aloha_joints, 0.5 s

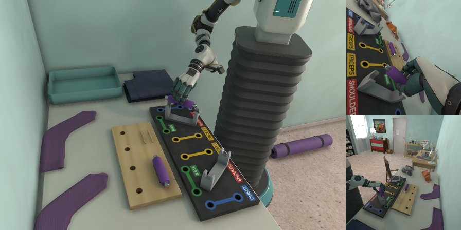R joints -42 26 125 -31 -44 50, 285 -360 139, 25 -27 -93, 93 -20 31, 27, tips 16 26 124, 21 68 126, 4 68 125, -12 65 122, -28 64 109. Torso joints 451. Base. Camera 1179 -298 706, -81 -9 -59, -16 99 7
[-0.734, 0.447, 2.187, -0.533, -0.759, 0.876, 0.28, 0.016, 0.026, 0.124, 0.021, 0.068, 0.126, 0.004, 0.068, 0.125, -0.012, 0.065, 0.122, -0.028, 0.064, 0.109, 0.451, 0.000, 0.000, 0.000]

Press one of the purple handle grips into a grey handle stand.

[-0.788, 0.456, 2.164, -0.565, -0.652, 0.905, 0.12, 0.016, 0.043, 0.119, 0.021, 0.058, 0.123, 0.004, 0.064, 0.124, -0.012, 0.062, 0.121, -0.028, 0.065, 0.109, 0.451, 0.000, 0.000, 0.000]
